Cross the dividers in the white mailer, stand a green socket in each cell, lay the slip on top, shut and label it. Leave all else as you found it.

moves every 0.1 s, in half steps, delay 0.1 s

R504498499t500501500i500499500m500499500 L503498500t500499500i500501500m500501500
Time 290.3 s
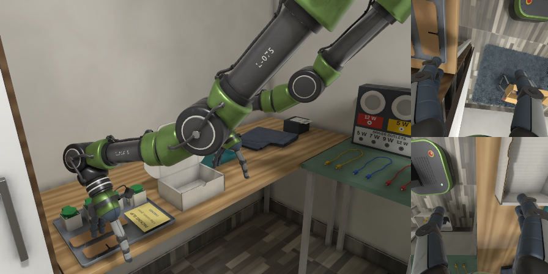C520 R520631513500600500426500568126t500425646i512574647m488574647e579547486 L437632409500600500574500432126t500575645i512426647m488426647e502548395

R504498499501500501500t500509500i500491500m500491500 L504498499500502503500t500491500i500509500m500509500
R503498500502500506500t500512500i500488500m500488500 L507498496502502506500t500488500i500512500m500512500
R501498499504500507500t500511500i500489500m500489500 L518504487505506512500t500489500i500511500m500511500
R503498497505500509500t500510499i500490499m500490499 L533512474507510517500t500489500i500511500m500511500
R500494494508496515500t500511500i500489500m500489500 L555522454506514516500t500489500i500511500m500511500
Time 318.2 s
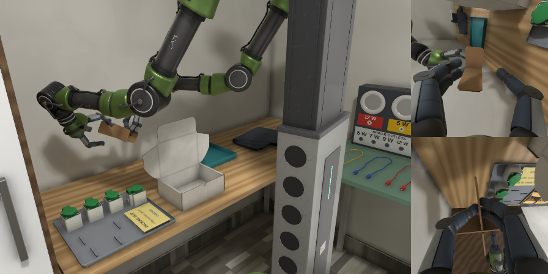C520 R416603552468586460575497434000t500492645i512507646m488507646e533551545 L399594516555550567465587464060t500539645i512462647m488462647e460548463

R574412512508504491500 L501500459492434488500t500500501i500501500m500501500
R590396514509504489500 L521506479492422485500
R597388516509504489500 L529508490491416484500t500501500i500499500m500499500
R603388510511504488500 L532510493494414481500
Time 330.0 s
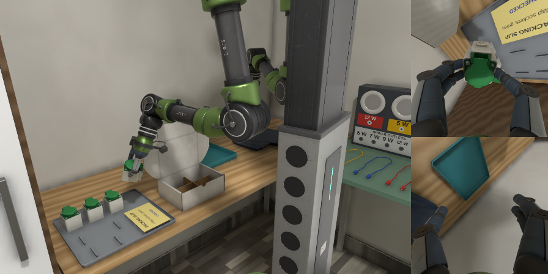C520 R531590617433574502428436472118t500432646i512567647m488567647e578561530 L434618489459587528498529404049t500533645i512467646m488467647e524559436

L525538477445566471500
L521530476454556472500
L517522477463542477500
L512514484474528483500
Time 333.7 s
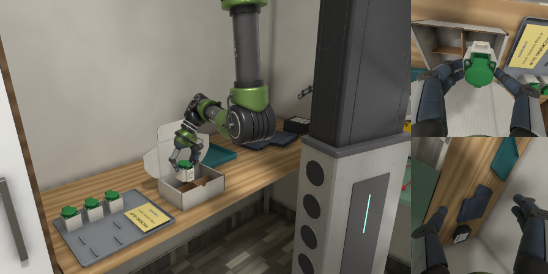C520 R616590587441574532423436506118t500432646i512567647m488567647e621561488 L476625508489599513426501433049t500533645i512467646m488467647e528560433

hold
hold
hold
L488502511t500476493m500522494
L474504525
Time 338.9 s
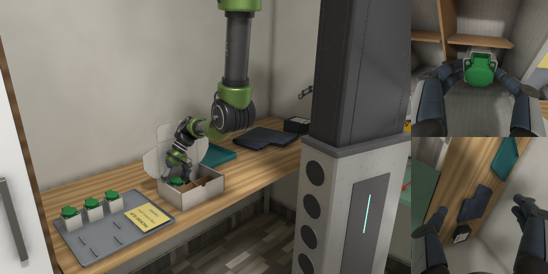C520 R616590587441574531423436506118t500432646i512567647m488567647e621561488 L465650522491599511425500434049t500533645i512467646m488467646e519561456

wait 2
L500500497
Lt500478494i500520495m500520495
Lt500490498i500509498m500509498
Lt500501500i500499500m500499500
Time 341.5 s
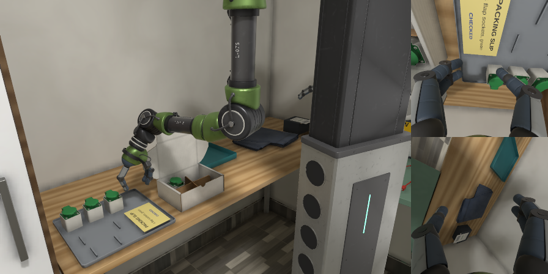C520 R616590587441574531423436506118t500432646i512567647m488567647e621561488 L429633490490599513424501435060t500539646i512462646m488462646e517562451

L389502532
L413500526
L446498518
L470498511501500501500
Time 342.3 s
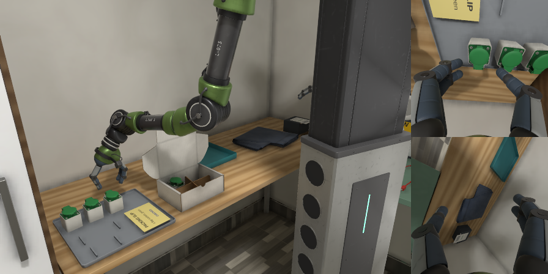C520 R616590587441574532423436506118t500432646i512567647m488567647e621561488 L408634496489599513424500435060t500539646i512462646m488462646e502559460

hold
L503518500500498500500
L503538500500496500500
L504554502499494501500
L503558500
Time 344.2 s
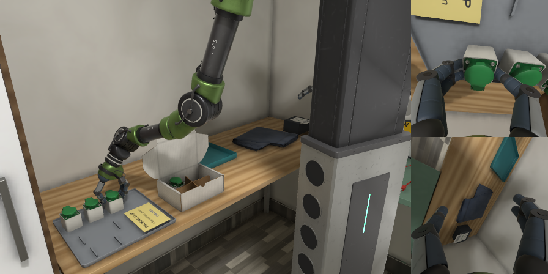C520 R616590587441574531423436506118t500432646i512567647m488567647e621561488 L408650496488599512426500432049t500533644i512467646m488467646e496557463

L501438499
L501408499
L509388498
L522380494
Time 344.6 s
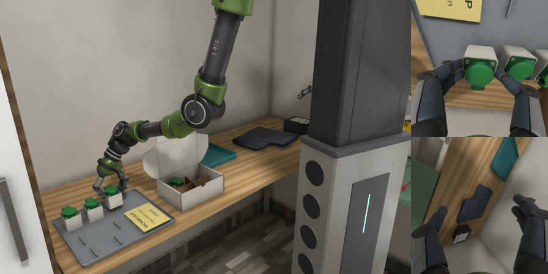C520 R616590587441574531423436506118t500432646i512567647m488567647e621561488 L408640496488599512426499432049t500533644i512467646m488467646e501558461

L543380488
L568384483
L586388477
L599390476
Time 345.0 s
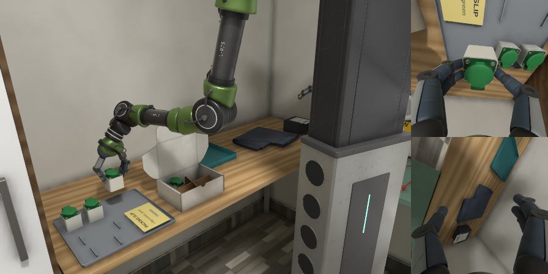C520 R616590587441574531423436506118t500432646i512567647m488567647e621561488 L415622495488599512426499432049t500533644i512467646m488467646e511561455

L605392477
L609394478
L613400483
L617406487
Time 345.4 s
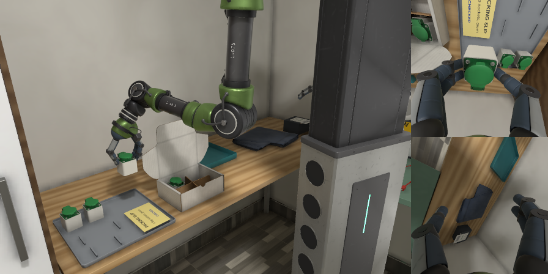C520 R616590587441574532423436506118t500432646i512567647m488567647e621561488 L431605491488598512426499433049t500533644i512467646m488467646e524562448

L625416496501502499500
L631428507
L635452519
L637480534
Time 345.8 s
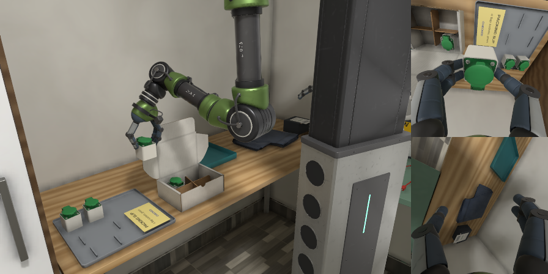C520 R616590587441574531423436506118t500432646i512567647m488567647e621561488 L451592491488598513426499433049t500533644i512467646m488467646e532560438

L630512550499502499500
L621540564
L606564574
L594584579
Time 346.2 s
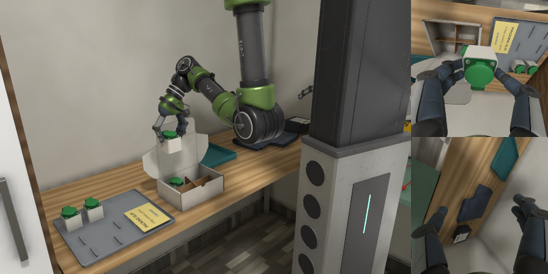C520 R616590587441574532423436506118t500432646i512567647m488567647e621561488 L471593500488598512425499434049t500533644i512467646m488467646e531560431

L584596583
L576602582
L570604582
L565604579
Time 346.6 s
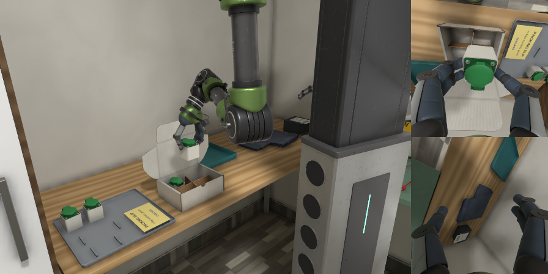C520 R616590587441574531423436506118t500432646i512567647m488567647e621561488 L484608513488599512425499434049t500533644i512467646m488467646e525561435

L555594571
L542574556501502499500
L528550537
L517528519
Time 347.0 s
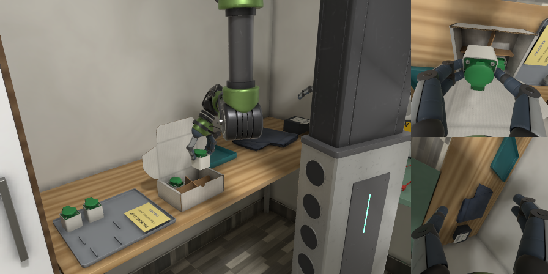C520 R616590587441574531423436506118t500432646i512567647m488567647e621561488 L492622524488599512425499434049t500533644i512467646m488467646e522562444

hold
L504504502
hold
hold
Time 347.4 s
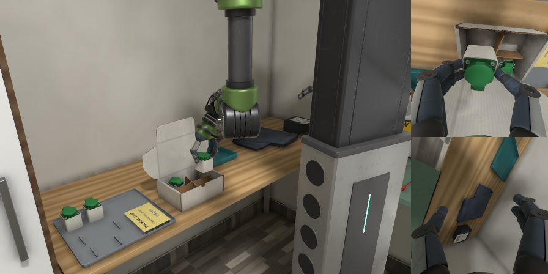C520 R616590587441574532423436506118t500432646i512567647m488567647e621561488 L494625526488599512425499434049t500533644i512467646m488467646e522562445

hold
hold
L499500499
hold
L499500499
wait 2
L485502513
L470506529500498500500
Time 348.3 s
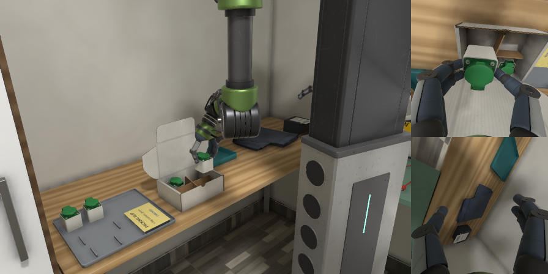C520 R616590587441574531423436506118t500432646i512567647m488567647e621561488 L494625526489599512425500434049t500533644i512467646m488467646e522562445

L456510544499498499500
L450514549500498497500
L458522540500498497500
L472530525
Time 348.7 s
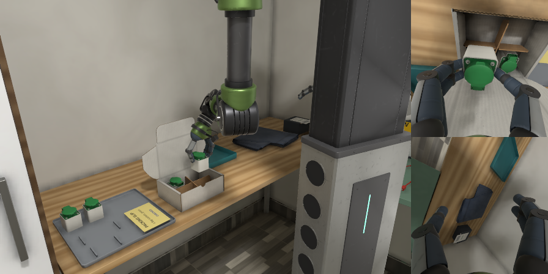C520 R616590587441574531423436506118t500432646i512567647m488567647e621561488 L487627533490599512425500434049t500533644i512467646m488467646e521561454

L487536512
L496534501
L499526499
L500516497
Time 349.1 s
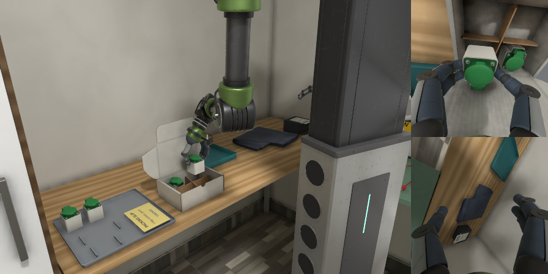C520 R616590587441574531423436506118t500432646i512567647m488567647e621561488 L485633535490599512426500433049t500533644i512467646m488467646e520561457

hold
L500502500
hold
hold
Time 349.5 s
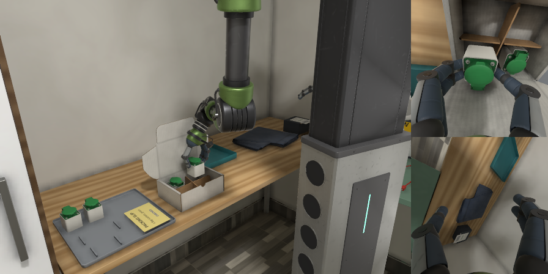C520 R616590587441574531423436506118t500432646i512567647m488567647e621561488 L485634535490599512426500433049t500533644i512467646m488467646e520561457

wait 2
L501502499499500499500
L503508500
L503512500
L503514497t500476493i500522494m500522494
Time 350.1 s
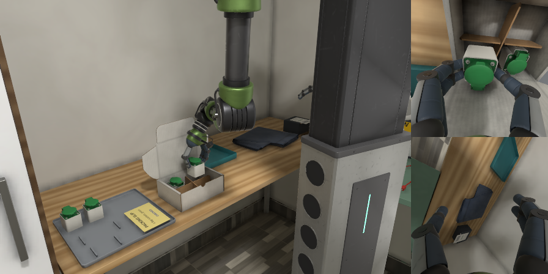C520 R616590587441574531423436506118t500432646i512567647m488567647e621561488 L485635535490599511426500433049t500533644i512467646m488467646e520561458

L503514497
L500514497
L499514496
L495512494
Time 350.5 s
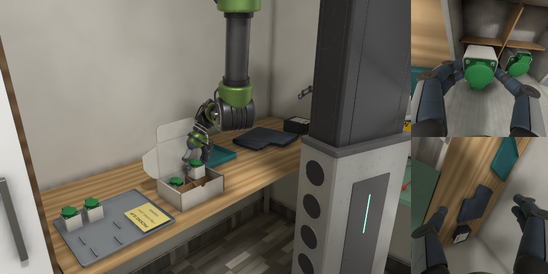C520 R616590587441574531423436506118t500432646i512567647m488567647e621561488 L485638535491599511426500433049t500533644i512467646m488467646e520561459

L493508493
L491506490
L489504488
L489504488
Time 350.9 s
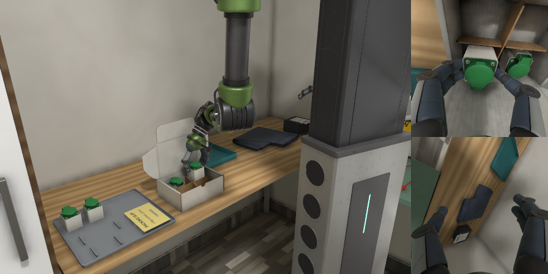C520 R616590587441574531423436506118t500432646i512567647m488567647e621561488 L484639534491599511426501433049t500533644i512467646m488467646e520561458

L489504488
L491504490
L489504488
L489504488
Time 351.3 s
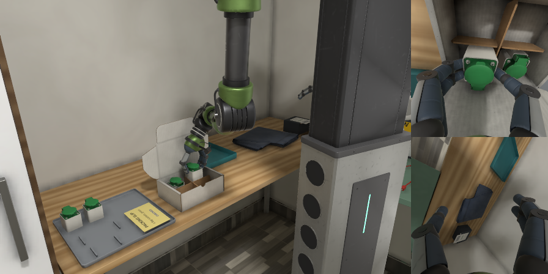C520 R616590587441574531423436506118t500432646i512567647m488567647e621561488 L482640533491599511426501433049t500533644i512467646m488467646e520561457

L491506490501500499500
L495506494503500497500
L500504500505500493500
L505504503506500492500
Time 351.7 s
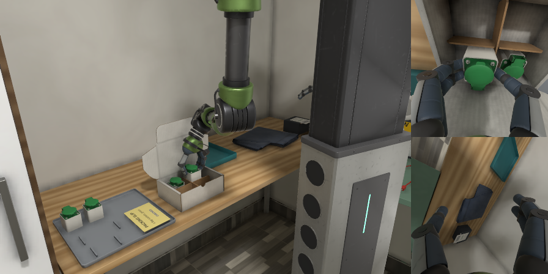C520 R616590587441574531423436506118t500432646i512567647m488567647e621561488 L481641532491599512426502433049t500533644i512467646m488467646e520561456

L508504506508500491500
L510504505509500492500
L509504508510500491500
L511504506509500489500
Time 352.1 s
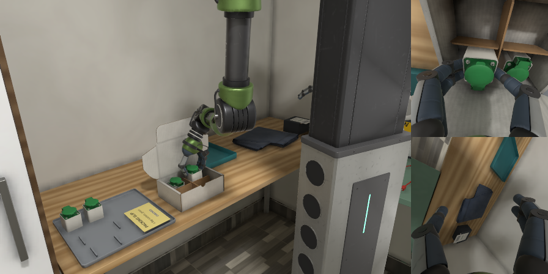C520 R616590587441574531423436506118t500432646i512567647m488567647e621561488 L482642533496599516426508433049t500533644i512467646m488467646e520561456

L511504506509500489500
L511504506508500491500
L508504506509500492500
L507508505507500493500
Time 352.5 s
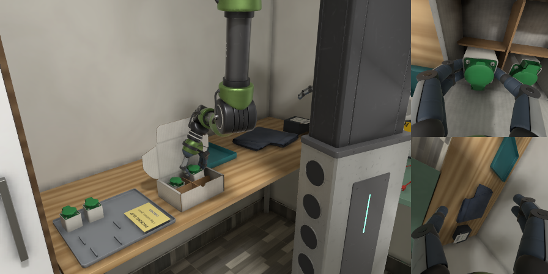C520 R616590587441574531423436506118t500432646i512567647m488567647e621561488 L484643534502598521426515434049t500533644i512467646m488467646e520561455

L505510503
L503514500
L501514499
L500514497497500503500
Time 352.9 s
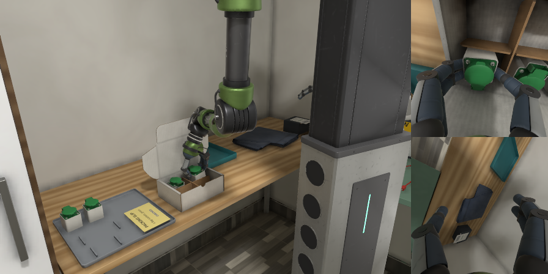C520 R616590587441574531423436506118t500432646i512567647m488567647e621561488 L485645535504597523427519434049t500533644i512467646m488467646e520561455

L499514496494500505500
L497512497492500509500
L497512497491500511500
L499514499491500511500
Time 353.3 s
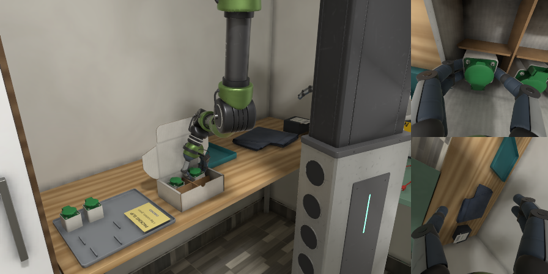C520 R616590587441574532423436506118t500432646i512567647m488567647e621561488 L484647535501598520426515434049t500533644i512467646m488467646e520561457

L499514499
L500514497t500476494i500522494
L500510497
hold
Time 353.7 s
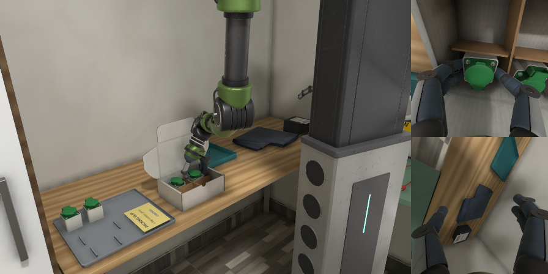C520 R616590587441574531423436506118t500432646i512567647m488567647e621561488 L484649535497599517426509434049t500533644i512467646m488467646e519561459

hold
hold
hold
L499500499
hold
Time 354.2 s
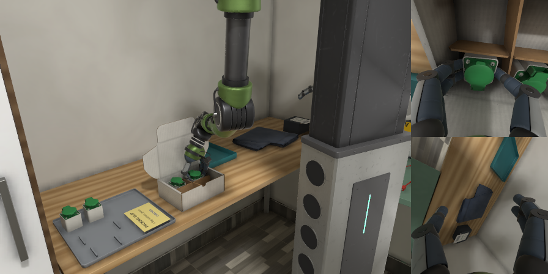C520 R616590587441574531423436506118t500432646i512567647m488567647e621561488 L484649535497599517426509434049t500533645i512467646m488467646e519561459

hold
hold
Lt500484497i500515497m500514497
Lt500496500i500504500m500503500
L501494499t500501500i500499500m500499500
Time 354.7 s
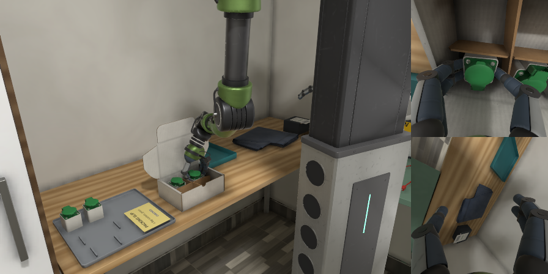C520 R616590587441574531423436506118t500432646i512567647m488567647e621561488 L484649535497599517426509434050t500534645i512467646m488467646e519561459

L501478499500500500500t500501500i500499500m500499500
L501454499
L500424497
L498406491t500502500i500497500m500497500
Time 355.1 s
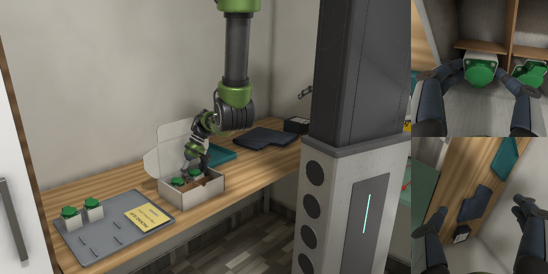C520 R616590587441574531423436506118t500432646i512567647m488567647e621561488 L484644535497599517426509434053t500536645i512465646m488465646e520561457

L489408475i500497500
L476424455499500501500t500502500
L456456424t500502500
L439478401
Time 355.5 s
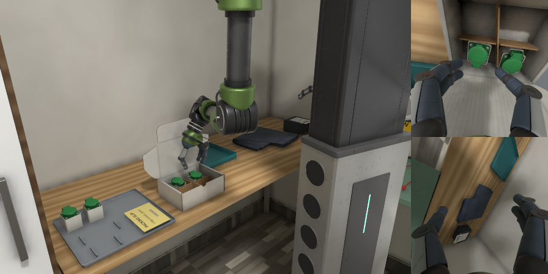C520 R616590587441574531423436506118t500432646i512567647m488567647e621561488 L481631529497599517426509434058t500538645i512463646m488463646e521562450

L426496386500502503500
L419500382498502504500
L415502380
L411502384498500504500
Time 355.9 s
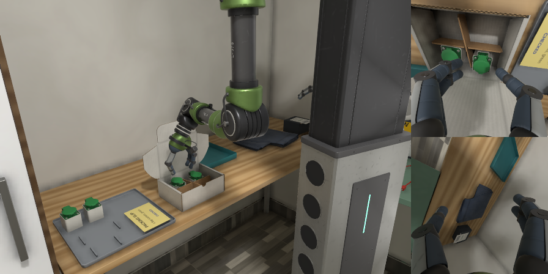C520 R616590587441574532423436506118t500432646i512567647m488567647e621561488 L469631511496599516425508434059t500538645i512462646m488463646e527561440

L403504391498500504500
L397504399497502505500
L387504408
L380506419497502505500
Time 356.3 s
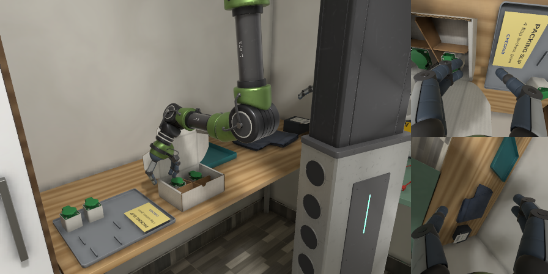C520 R616590587441574531423436506118t500432646i512567647m488567647e621561488 L453631495495599515424506435059t500538645i512462646m488463646e531561440

L372506431498500507500
L365504444498500507500
L360504456
L357504469498502504500
